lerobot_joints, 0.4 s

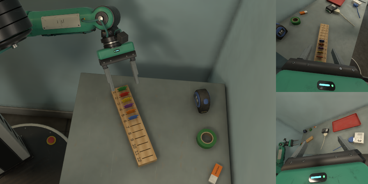R joints 46 26 -24 116 -100 82 11, 558 -59 383, 22 83 -51, 81 -44 -38, 110. L joints -44 -2 68 132 -95 80 -61, 186 488 112, 74 -20 -64, -26 -97 0, 70. Torso joints 745. Camera 612 216 971, -38 29 -87, 57 82 2
{"right_j1.pos": 46.2, "right_j2.pos": 26.1, "right_j3.pos": -23.8, "right_j4.pos": 115.8, "right_j5.pos": -99.6, "right_j6.pos": 82.3, "right_j7.pos": 10.7, "right_grip.pos": 100, "left_j1.pos": -43.9, "left_j2.pos": -2.4, "left_j3.pos": 67.8, "left_j4.pos": 132.0, "left_j5.pos": -95.2, "left_j6.pos": 80.3, "left_j7.pos": -60.7, "left_grip.pos": 64, "t1.pos": 745.2}

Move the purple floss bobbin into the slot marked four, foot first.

{"right_j1.pos": 46.2, "right_j2.pos": 26.1, "right_j3.pos": -23.8, "right_j4.pos": 115.8, "right_j5.pos": -99.6, "right_j6.pos": 82.3, "right_j7.pos": 10.7, "right_grip.pos": 100, "left_j1.pos": -44.8, "left_j2.pos": -2.3, "left_j3.pos": 69.3, "left_j4.pos": 132.2, "left_j5.pos": -93.4, "left_j6.pos": 80.8, "left_j7.pos": -60.9, "left_grip.pos": 64, "t1.pos": 745.2}
